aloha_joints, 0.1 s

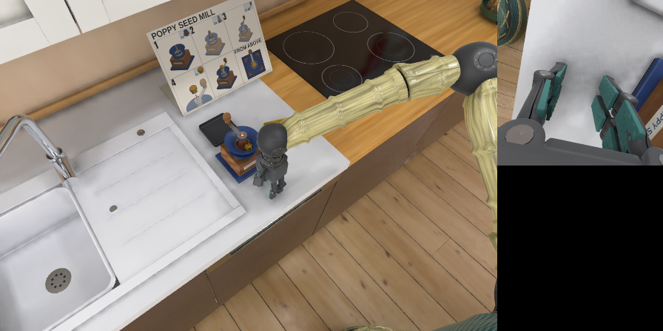R joints 126 37 51 105 115 70 -26, 728 -171 24, -1 -1 -100, 98 -18 -1, 47. Torso joints 531. Camera 469 263 908, 34 -43 -84, -78 -62 0
[2.194, 0.650, 0.882, 1.833, 2.002, 1.222, -0.457, 0.42, 0.531]

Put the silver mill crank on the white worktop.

[2.204, 0.651, 0.887, 1.833, 2.011, 1.233, -0.459, 0.42, 0.531]
